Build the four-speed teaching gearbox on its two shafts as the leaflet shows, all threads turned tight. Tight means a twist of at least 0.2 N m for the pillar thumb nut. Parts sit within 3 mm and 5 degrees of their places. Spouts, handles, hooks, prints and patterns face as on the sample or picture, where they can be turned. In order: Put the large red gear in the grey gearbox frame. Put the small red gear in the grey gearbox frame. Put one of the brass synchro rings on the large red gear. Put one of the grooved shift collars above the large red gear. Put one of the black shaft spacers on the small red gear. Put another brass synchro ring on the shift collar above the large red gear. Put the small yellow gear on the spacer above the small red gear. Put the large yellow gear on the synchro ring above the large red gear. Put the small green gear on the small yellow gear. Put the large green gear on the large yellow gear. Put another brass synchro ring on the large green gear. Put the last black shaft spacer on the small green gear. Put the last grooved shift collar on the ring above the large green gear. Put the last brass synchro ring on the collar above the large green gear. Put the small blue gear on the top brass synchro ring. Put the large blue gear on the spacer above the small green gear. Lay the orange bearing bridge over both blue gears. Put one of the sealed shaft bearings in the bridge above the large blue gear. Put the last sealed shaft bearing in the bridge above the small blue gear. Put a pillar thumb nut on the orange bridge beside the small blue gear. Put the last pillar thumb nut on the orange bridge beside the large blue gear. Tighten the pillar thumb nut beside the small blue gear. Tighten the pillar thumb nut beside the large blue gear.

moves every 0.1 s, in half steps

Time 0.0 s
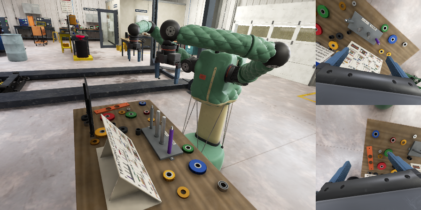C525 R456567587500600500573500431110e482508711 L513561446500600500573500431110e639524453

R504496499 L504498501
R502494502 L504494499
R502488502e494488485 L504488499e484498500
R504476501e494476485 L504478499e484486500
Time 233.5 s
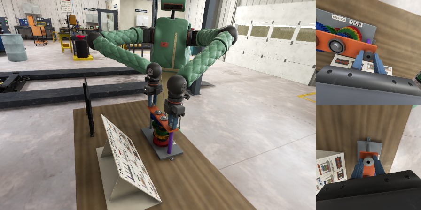C525 R498615485500600500573500569029e397530556 L524615428500600501546501411029e601508517

R500498502500500500504
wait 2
R502498502500526500500 L503496504500526500500
R502498502500554500500e513508492 L503496504500554500500
R502498502500580500500 L503496504500580500500
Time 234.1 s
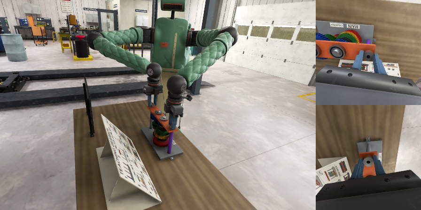C525 R498615485500600500588500548029e397530556 L524615428500600501521501402029e602509517

R500498502500598500500 L500496502500598500500
R500498502500608500500 L500496502500606500500
R500498502500612500500 L500496502500610500500e481538495
R500498502500608500500 L502496502500608500500
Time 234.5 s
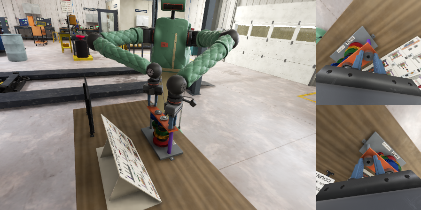C525 R498615485500600500596500472029e397532557 L524615428501600500446501416029e604513517

R500498502500610500500 L502496502500610502500
R500498502500610500500e511516494 L502496502500610500500
R500498502500612500500 L502496502500612500500
R500498502500608500500 L500496502500608500500
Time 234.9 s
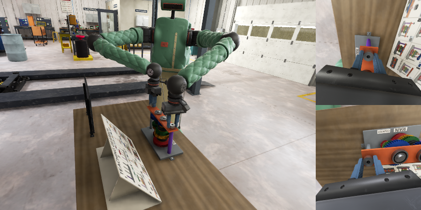C525 R498615485500600500546500411029e397533557 L524615428501600501402501481029e606516517

R498498502500608500500 L500496502500608500500
R498498502500610500500e509510495 L500496500500610502500
R498498502500612502500 L500496500500612502500e479534497
R501498504500610502500 L500496502500610502500
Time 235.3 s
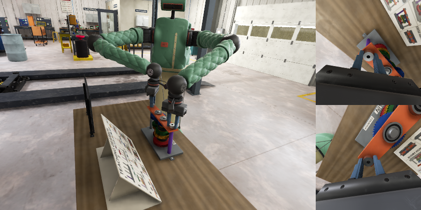C525 R498615484500600500477500403029e397534557 L524615428500600501413500550029e607519517

R501498504500608500500 L500496502500608500500
R499498504500610500500 L500496502500610500500
R499498504500610502500 L498496502500610502500
R499498504500612502500 L500496502500610502500e475528496
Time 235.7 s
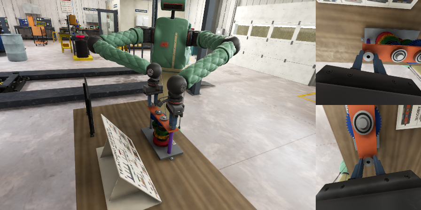C525 R498615484500600500414500448029e397536557 L524615428501600500475500597029e609522517

R501498504500612500500 L500496502500610502500
R501498504500610500500 L500496502500612500500
R501498504500610500500 L498496502500612500500
R501498504500612500500 L498496502500612500500
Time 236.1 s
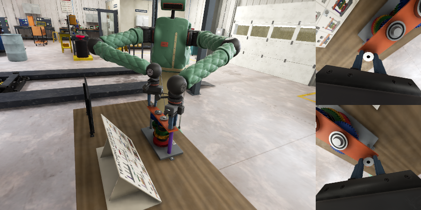C525 R498615484500600500404500527029e396539558 L524615428500600500553500585029e609524517

R501498504500610500500e511516494 L498496502500608500500
R501498504500612502500 L500496502502612500500e469524496
R501498504500610502500 L501496504502610500500
R501498504500610500500 L501496504500610500500
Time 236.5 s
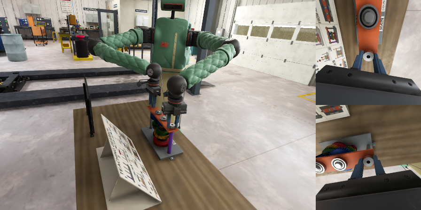C525 R498615484500600500462500593029e396541558 L524615428500600500599499511029e609525517

R501498504500608500512 L501496504500608500512
R503498504500588500500 L501496504500590500500
R503498504500564500500 L501496504500564500500
R501498504500514500500 L501498504500514500500
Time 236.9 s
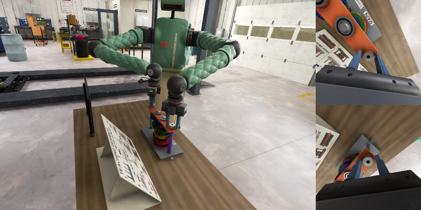C525 R498615485500600500517500599041e396544559 L524615428500600500590500457041e610527517

R500498502500464500500e511498492 L500498502500464500500
R500498500500424500500 L500498500500424500500e465508495
R500496500500402500500 L500496502500402500500
R500496502500392500500 L500494502500392500500
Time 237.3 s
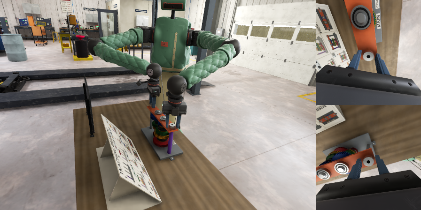C525 R498615484500600500460500591041e396541558 L524615428500600501599500513041e610525517

R501498504500390500500 L501498504500390500500
R500496502500392500500 L500496502500392500500
R500496502500392500500 L501496504500392498500
R500496502500390500500e509506495 L501496504500390498500e469506496
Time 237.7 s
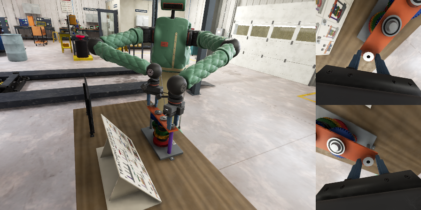C525 R498615485500600500406500534041e396539558 L524615428501600501559499581041e609525517

R500496502500388500500e509494493 L501498504498388500500
R501498504500390500500 L500496502498390500500
R502496502500388500500 L500494502500388500500
R500496502500390500500 L500494502500390500500
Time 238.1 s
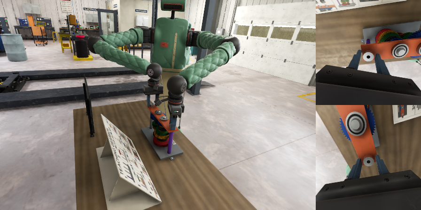C525 R498615485500600500410500456041e397537557 L524615428500600501483499599041e609522517

R498498502500392500500 L500498502500392498500e467508497
R498498502500388500500 L500498502500388498500
R500496502500390500500 L498496502498390500500
R500498502500392500500 L501496504498392500500
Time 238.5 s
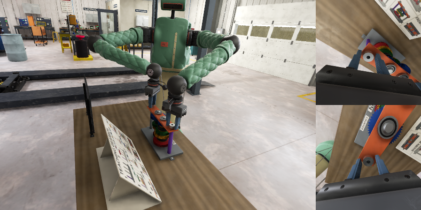C525 R498615485500600500470500405041e397535557 L524615428500600500417500555041e608520517

R502496502500390500500e509508495 L501494504500390500500e467506495
R502496502500390500500e511496492 L500496502500390500500
R500496502502390500500 L500496502500390498500
R500496502502390500500 L501496504500390498500
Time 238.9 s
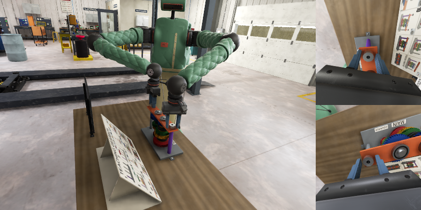C525 R498615484500600501548500413041e397533557 L524615428500600501402501478041e606517517

R501498504500392500500 L500494502500392500500
R501496504500392500500 L502496502500392500500
R500496502500390500500 L502496502500390498500e465508497
R500498502500392500500 L501498504500392498500
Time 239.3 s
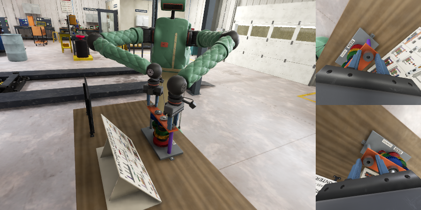C525 R498615485500600500597500474041e397532557 L524615428501600501448501414041e605514517

R500498502500390500500 L498496502498390500500
R500498502500390500500e513500492 L501496504498390500500
R500496502500394500482 L500494502500394500482
R500496502500410500500 L500496502500410500500e461508496
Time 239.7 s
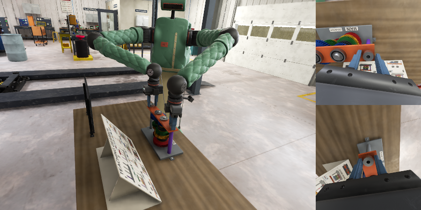C525 R498615485500600500587500550029e397530556 L524615428500600500524500403032e603511517

R500496502500432500500 L500498502500432500500
R500498502500462500500 L500496502500462500500
hold
R500498502500498500493 L503496504500498500493
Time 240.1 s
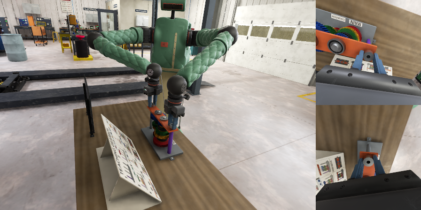C525 R498615485500600500573500569029e397530556 L524615428500600500546500411028e601509517

R502498502500500500504 L503496504500500500504
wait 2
R500498502500526500500 L501496504500526500500
R500498502500554500500 L501496504500554500500
R500498502500582500500 L501496504500582500500
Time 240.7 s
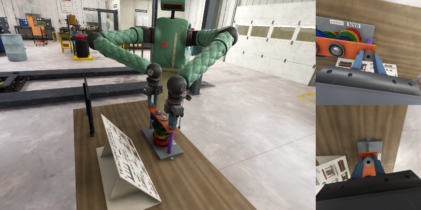C525 R498615485500600500584500554029e397530556 L524615428500600500528500404028e602509517

R500498502500598500500e509510495 L502496502500598500500
R500498502500608500500 L502496502500608500500
R500498502500610500500 L502496502500612500500
R500498502500610500500 L502496502500612500500
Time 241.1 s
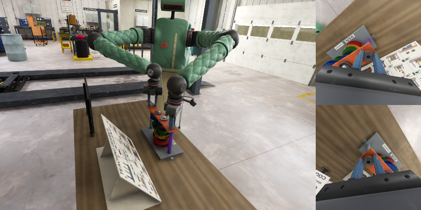C525 R498615485500600500598500481029e397531556 L524615428500600500455500411028e605514517

R500498502500610500500 L502496502500610500500e477534493
R500498502500610500500 L502496502500610500500
R500498502500610500500 L502496502500608500500
R500498502500610500500 L500496500500610500500
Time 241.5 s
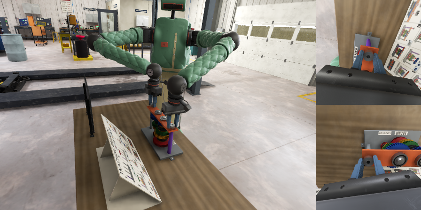C525 R498615485500600500554500416029e397533557 L524615428500600500404500472028e606516517

R499498504500608500500 L500496500500608500500
R499498504500608502500e511514494 L500496500500608500500
R499498504500608502500 L500496500500608500500
R501498504500612500500 L500496500500612502500
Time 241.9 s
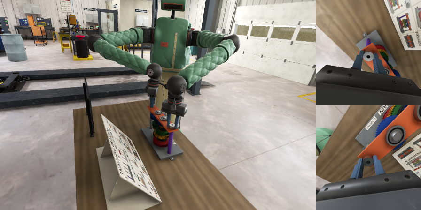C525 R498615484500600500487500401029e397535557 L524615428501600501408500540028e607519517

R501498504500610500500 L500496500500610502500
R499498504500608500500e511516494 L500496500500608502500e475528496
R499498504500612500500 L498496500500612502500
R499498504500610500500 L498496502500610502500
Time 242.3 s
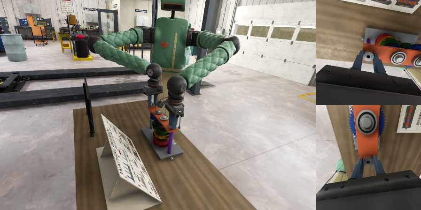C525 R498615484500600500413500450029e396536557 L524615428501600500476500597028e608521517

R499498504500608502500 L498496502500608502500
R501498504500608502500e513518494 L498496502500608500500
R501498504500608500500 L498496502500608500500
R501498504500608500500 L498496502500610500500
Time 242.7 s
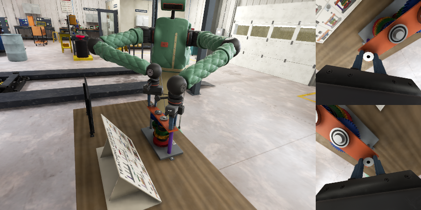C525 R498615484500600500404500528029e396539558 L524615428501600500554500584028e609524517

R501498504500608500500e511514494 L498496502502608500500
R501498504500610500500 L499496504502610500500e469522496
R501498504500612500500 L499496504502612500500
R501498504500612500500 L499496504500612500500
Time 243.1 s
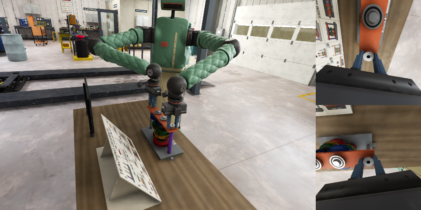C525 R498615484500600500452500588029e396540558 L524615427501600500598499521028e610525517

R501498504500608500512 L501496504500608500512
R501498504500590500500 L501496504502590500500
R501498504500564500500 L501496504502564500500
R502496502500512500500 L501498504500512500500
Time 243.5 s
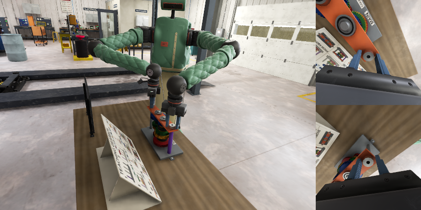C525 R498616485500600500515500599041e396543559 L524615428501600501590500457040e610527517

R502496502500462500500 L500498502500464500500
R500496502500424500500 L500498502500424500500
R500498502500400500500 L500496502500400500500e469506496
R500496502500390500500 L500496502500390500500
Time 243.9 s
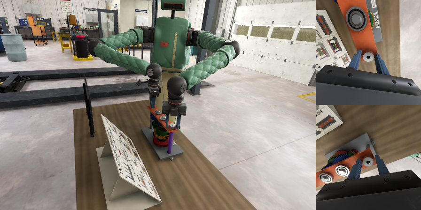C525 R498615485500600500468500595041e396542558 L524616428500600501600500503040e609526517

R500496502500392500500 L500494502498392500500
R500496502500390500500e513494490 L501498504498390498500
R500496502500390500500 L501496504500390498500
R500496502500390500500e511502492 L501496504500390500500e467510497
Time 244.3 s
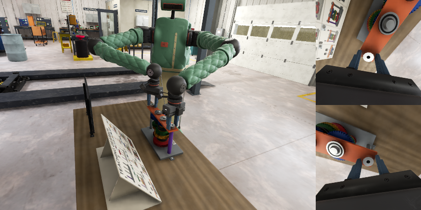C525 R498615485500600500415500553041e396539558 L524615428501600500575499566040e609525517

R500498502500390500500e511494492 L500494502500388500500
R501498504500392500500 L500496502498390500500
R500494502500388500500 L500496502498390500500
R500496502500388500500 L501496504500390500500
